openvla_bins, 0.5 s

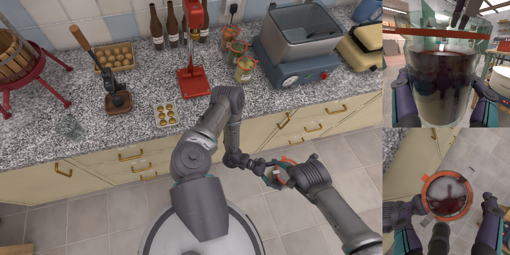R 299 135 593, 23 16 96, 77 58 -28, 83, tips 0 -56 93, 8 55 94, -8 55 94. L 302 166 658, 90 36 -24, -43 82 -37, 76, tips 0 38 97, 8 -50 96, -8 -49 96. Camera 762, 0 -45 -89

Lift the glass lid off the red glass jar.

130 130 135 128 130 127 255 128 130 129 128 126 129 128 126 129 128 128 128 128 128 128 188 128 128 128 128 128 128 128 128 128
